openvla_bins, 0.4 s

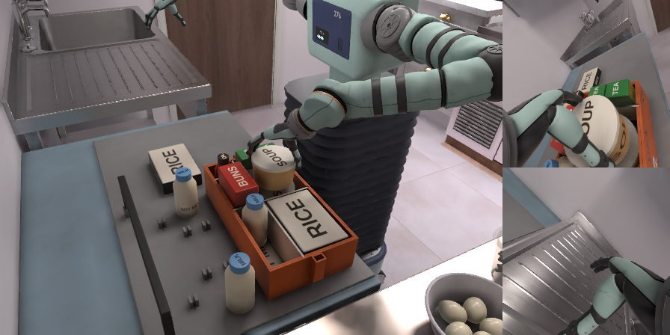R -297 -491 1357, 0 81 58, -94 19 -28, 81, tips 13 -22 96, 18 101 97, 3 101 98. L 53 -19 881, -4 77 64, 94 25 -24, 81, tips 12 16 100, 18 -95 101, 4 -93 104. Base. Camera 649, 0 -81 -59

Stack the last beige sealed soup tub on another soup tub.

128 128 128 128 128 128 255 128 128 128 128 128 128 128 128 128 128 140 136 129 128 128 255 128 128 128 128 128 128 128 128 128 128 128 128
